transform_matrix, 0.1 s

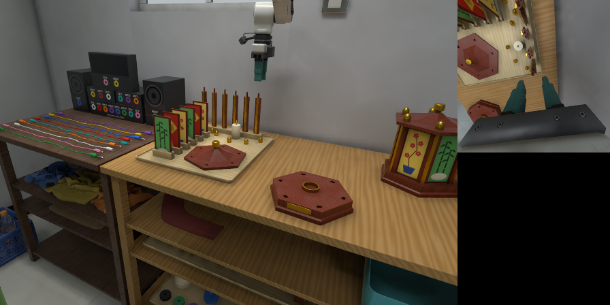R 928 -122 257, 0 0 -100, 100 3 0, 34. Base. Camera -140 -537 415, 82 42 -39, 46 -89 3
matrix: -0.031 1.000 0.002 0.928 1.000 0.031 0.001 -0.122 0.001 0.002 -1.000 0.257; gripper: 0.034
base: 0.000 0.000 0.000

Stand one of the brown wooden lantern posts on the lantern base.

matrix: -0.035 0.999 0.002 0.926 0.999 0.035 0.000 -0.123 0.000 0.002 -1.000 0.229
